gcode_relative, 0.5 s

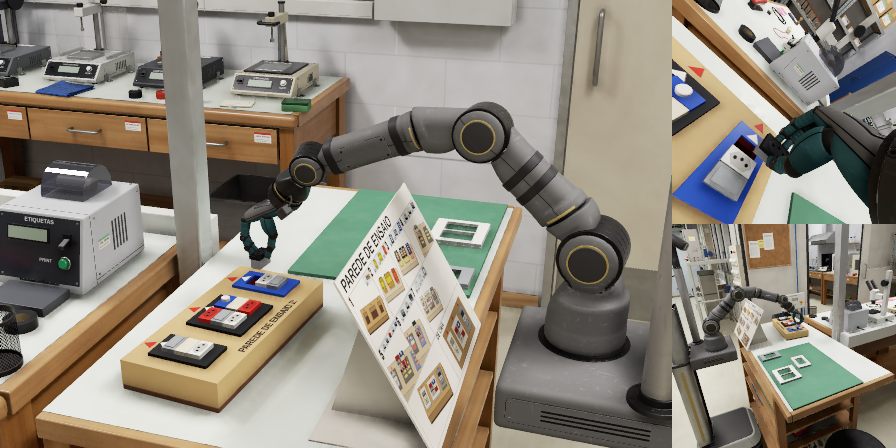R 661 -25 113, 1 -4 -100, 99 -14 1, 19, tips 13 22 104, 18 53 105, 4 54 105. Base. Camera 12 1375 793, 31 -87 -38, -94 -33 0

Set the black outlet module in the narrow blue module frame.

G91 G1 X2.6 Y7.9 Z-13.3 A0.1 B-0.2 C0.8 S3.9
